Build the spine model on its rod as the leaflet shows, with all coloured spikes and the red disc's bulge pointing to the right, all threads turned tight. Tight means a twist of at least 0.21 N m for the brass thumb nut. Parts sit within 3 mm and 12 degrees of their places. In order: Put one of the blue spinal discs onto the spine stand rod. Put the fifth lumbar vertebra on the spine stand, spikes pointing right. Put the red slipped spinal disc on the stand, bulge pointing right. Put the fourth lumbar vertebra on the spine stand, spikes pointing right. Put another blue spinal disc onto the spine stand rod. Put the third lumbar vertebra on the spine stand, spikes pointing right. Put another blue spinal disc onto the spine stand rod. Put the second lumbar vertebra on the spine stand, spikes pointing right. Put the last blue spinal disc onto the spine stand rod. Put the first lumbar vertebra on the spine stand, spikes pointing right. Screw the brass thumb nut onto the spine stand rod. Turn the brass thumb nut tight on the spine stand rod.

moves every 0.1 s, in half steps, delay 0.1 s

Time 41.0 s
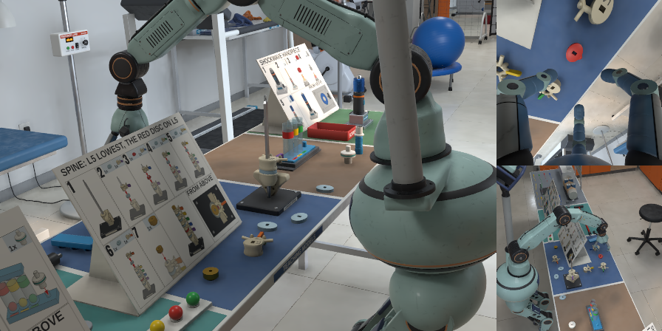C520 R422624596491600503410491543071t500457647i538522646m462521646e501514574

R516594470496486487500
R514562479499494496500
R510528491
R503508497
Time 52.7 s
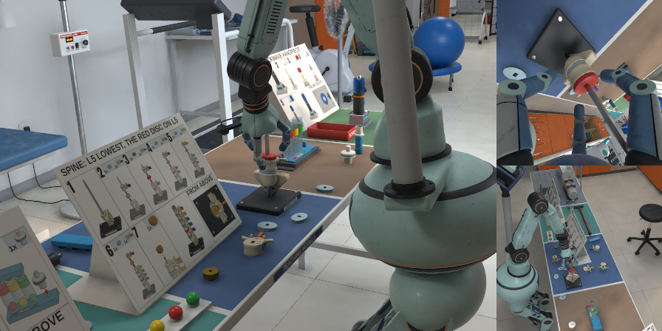C520 R505614594511589544521454586070t500457647i537522647m463522646e535480562

R474430445492464494500
R462416451491448499500
R451410463489436506500
R445412478491428511500
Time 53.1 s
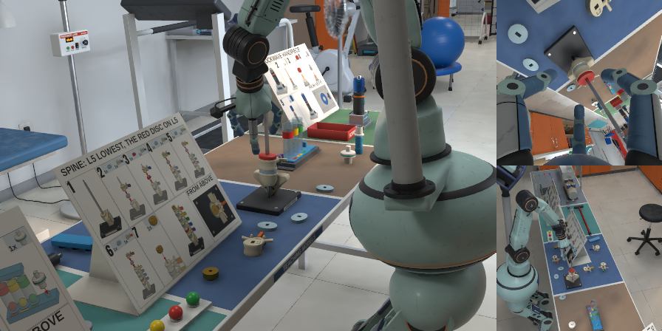C520 R499599582501590543499457590071t500457647i537522647m462522646e551473556

R444420490497428516500
R440428496504428518500
R439434500510428518500
R439442505516430518500
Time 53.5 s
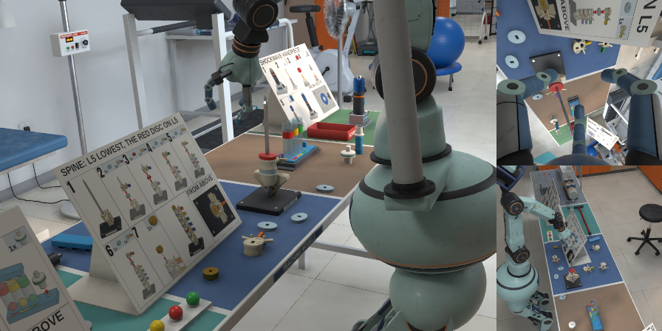C520 R486581579470590533455457578071t500457647i537522647m462522646e571469555

R437446505521430519500
R435452506526434517500
R433456508533436513500
R432464509538438509500
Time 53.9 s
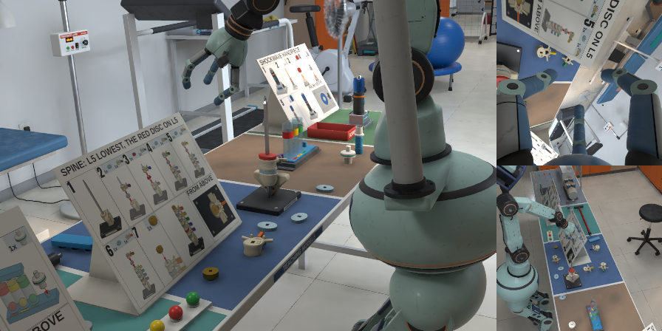C520 R471569579445580523430440540071t500457647i537522647m462522646e576469553

R429470508539440504500
R423478508546442498500
R416484506553440494500
R413496502555440489500
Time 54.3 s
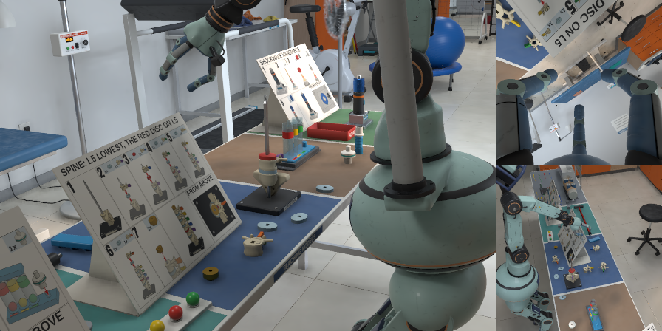C520 R455562581433572519426434486071t500457647i537522647m462522646e568469554

R415508502557440486500
R419522496554442485500
R423534495553442483500
R431544494550444480500
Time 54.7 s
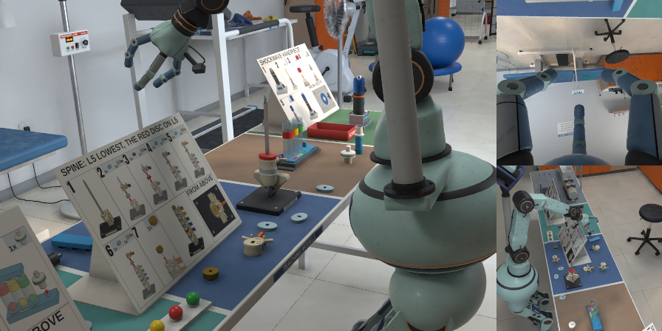C520 R436563581432571518439460431071t500457647i537522647m462522646e552473558

R439550492545444477500
R449550491538448475500
R455554491535450472500
R458560488532448467500
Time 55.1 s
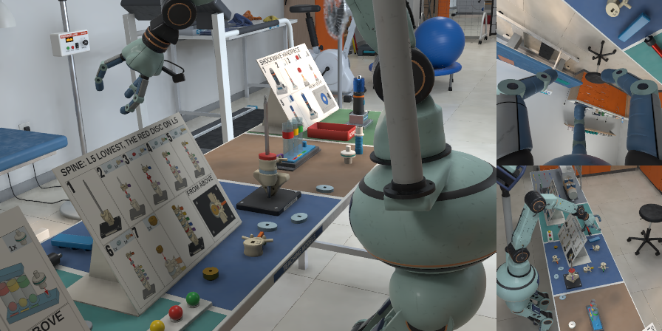C520 R423574579438577516470496405071t500457647i537522647m462522646e535479560

R460566487528444464500
R463572489525440461500
R465580488522434457500
R469586487516434457500
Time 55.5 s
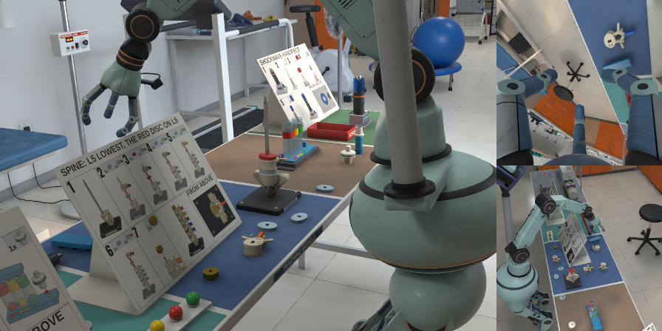C520 R414589576455589512515520403071t500457647i537522647m462522646e518491561

R471596488511430457500
R474604489508430458500
R476610491503430461500
R483616493499434469500
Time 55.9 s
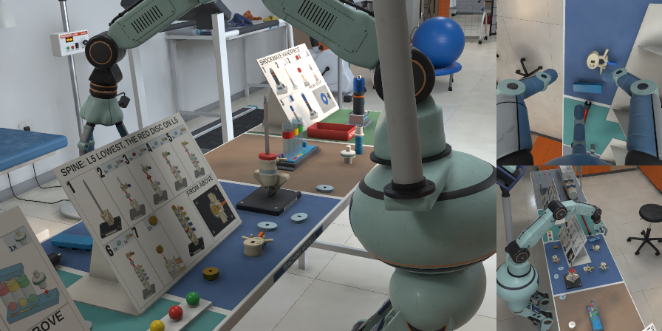C520 R409610574483598504566515427071t500457647i537522647m462522646e499513562

R488616495497442478500
R492590496499462490500
R497560499499484498500
R500528500
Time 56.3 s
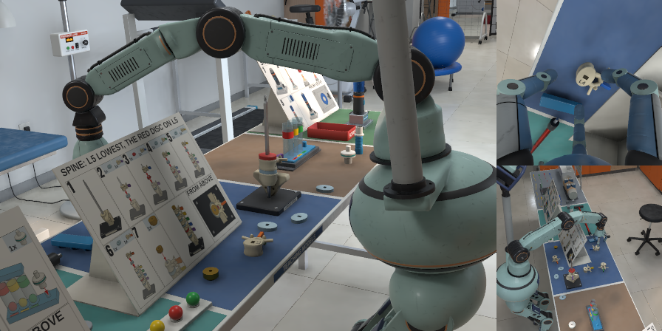C520 R406634572501600500592500460071t500457647i537522647m462522646e487540563

hold
R498500501
hold
hold
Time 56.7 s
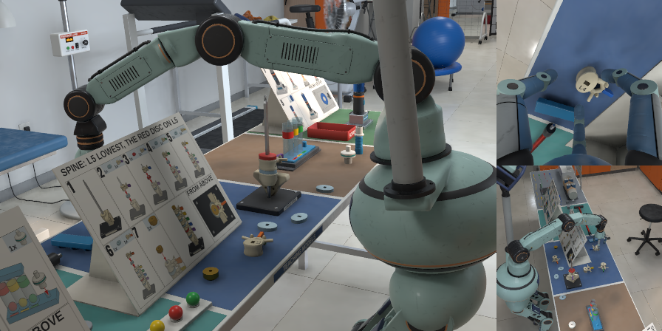C520 R406637572500600500592500462071t500457647i537522647m462522646e487542563

R499510504500508500500
R498524507500516500500
R497532505500514500500
R500532500
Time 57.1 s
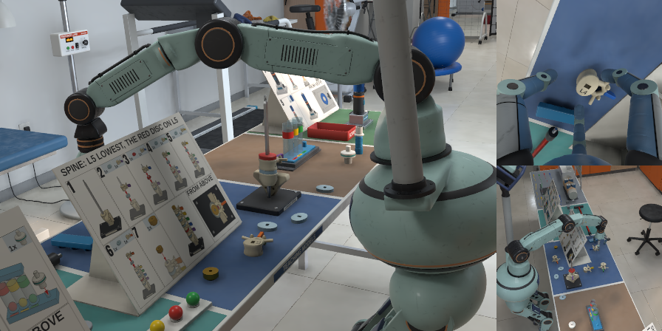C520 R406640573500600500590500456071t500457647i537522647m462522646e486545564

R500526500
R500516500t500506500i495497500m505497500
R500508500t500512500i490494500m510494500
R500504500t500512500i490494500m510494500
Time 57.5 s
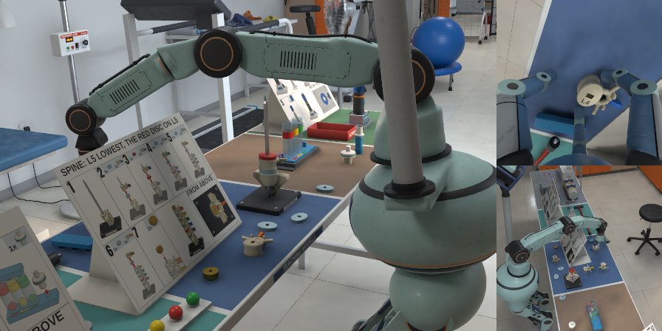C520 R406646573500600500589500454069t500458647i537522647m463522646e485549564

Rt500512500i489494500m510494500
Rt500505500i500500499m499501500
Rt500505500i500501500
Rt500502499i494498498m506498498
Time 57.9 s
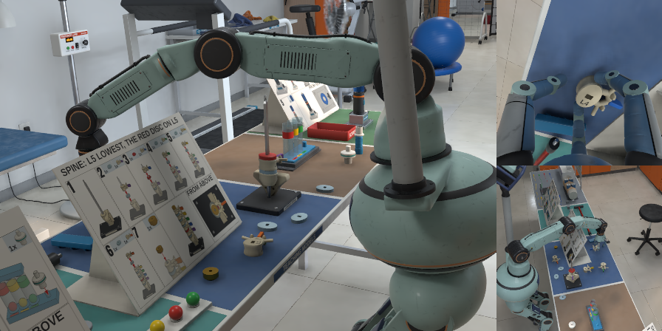C520 R406646573500600500589500454049t500472647i530516647m469516647e485549564

Rt500505498i489494497m511494497
Rt500506497i486492496m515492496
hold
Ri487496496
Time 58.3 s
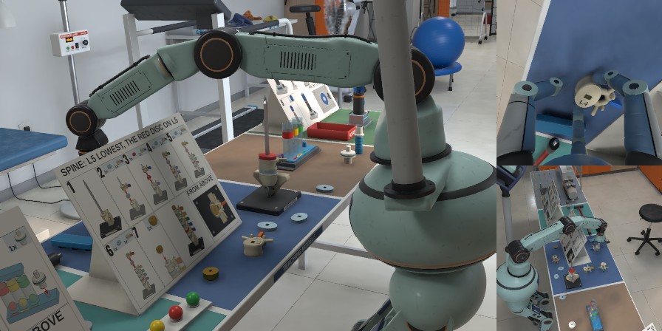C520 R406646573500600500589500454043t500477645i529513646m470514646e485549564

hold
hold
hold
hold
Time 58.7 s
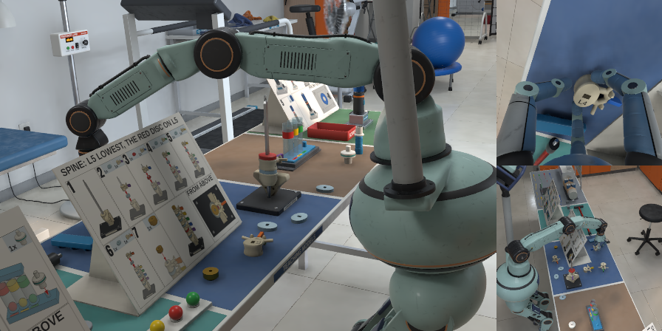C520 R406646573500600500589500454040t500479644i529511646m470513646e485549564

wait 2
R500476500
R502448499500506500500
R506414500500526500500
R511390503502550499500
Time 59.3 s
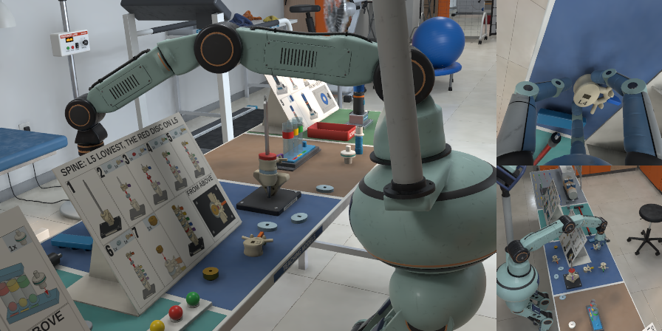C520 R406641573500600500588500452040t500479644i529511646m470513646e486545564

R514382504502568499500
R518388505500578500500
R523400505499580498500
R527408506499580498500
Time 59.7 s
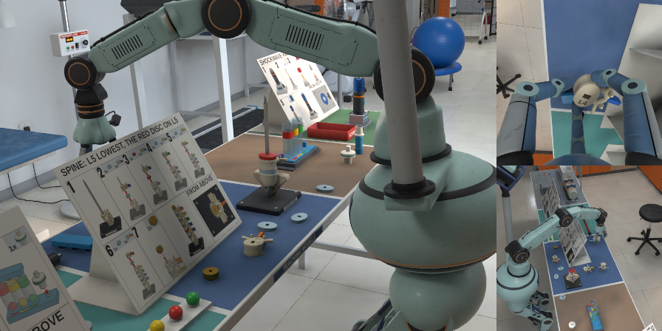C520 R409617574499600501557501418040t500479644i529511646m470513646e492526564

R530416507499582498500
R532420509501582497500
R535426510501582497500
R537430509500582500500
